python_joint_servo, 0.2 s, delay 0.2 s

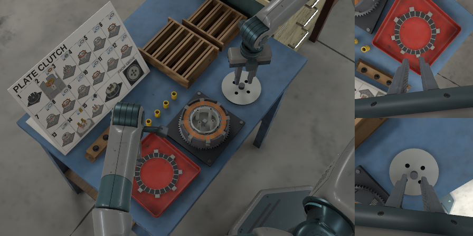R joints 112 38 -120 120 -82 67 -59, 513 -178 840, -1 1 -100, -70 -72 0, 33. L joints 95 49 -88 106 -85 95 -80, 587 275 907, 0 0 -100, -67 74 0, 24. Torso joints 590. Camera 191 574 2140, 28 -34 -90, -77 -63 0
right.servo_j([1.956, 0.655, -2.092, 2.099, -1.431, 1.177, -1.032])
right.gripper.move(0.033)
left.servo_j([1.664, 0.851, -1.530, 1.848, -1.481, 1.660, -1.403])
left.gripper.move(0.024)
torso.move(0.590)

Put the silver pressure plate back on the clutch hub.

right.servo_j([1.947, 0.652, -2.099, 2.104, -1.454, 1.173, -1.018])
left.servo_j([1.664, 0.852, -1.530, 1.849, -1.481, 1.660, -1.403])
